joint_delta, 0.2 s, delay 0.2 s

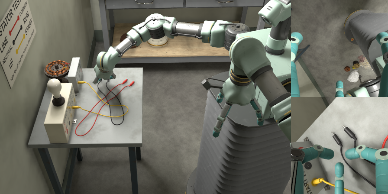R joints 86 45 -109 65 91 -95 -40, 592 -533 53, 7 -57 -82, -11 81 -57, 24, tips 0 -20 133, 17 10 133, -17 10 132. L joints 130 49 -80 118 -101 143 -67, 307 229 426, 0 0 -100, 0 -100 0, 142, tips 0 82 147, 71 -41 147, -71 -41 147. Torso joints 350. Base. Camera 737 810 1160, -20 -70 -69, -96 29 -2

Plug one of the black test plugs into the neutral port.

R445408523243547512474501t500500500i500500500m500500500 B500500500
